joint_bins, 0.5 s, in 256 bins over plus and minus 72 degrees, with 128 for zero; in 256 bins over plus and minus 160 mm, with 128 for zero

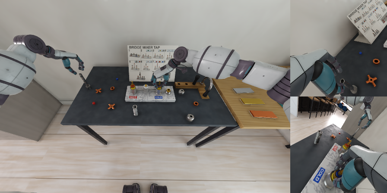R joints 103 43 -88 91 108 -58 -52, 721 -96 892, -1 -2 -100, -2 100 -2, 21, tips 21 35 153, 34 76 154, 9 77 154. L joints 65 59 -24 88 71 -71 -10, 784 502 975, 0 0 -100, -93 36 0, 34, tips 21 -31 153, 34 -85 155, 9 -85 154. Torso joints 456. Base. Head 1 52. Camera 203 1 1407, 62 1 -78, 2 -100 0

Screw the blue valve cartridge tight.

138 135 112 149 76 153 224 13 128 128 128 128 128 128 128 128 128 128 128 128 128 128 128 128 73 128 128 128 128 128 128 128 128 128 128 128 128 128 128 128
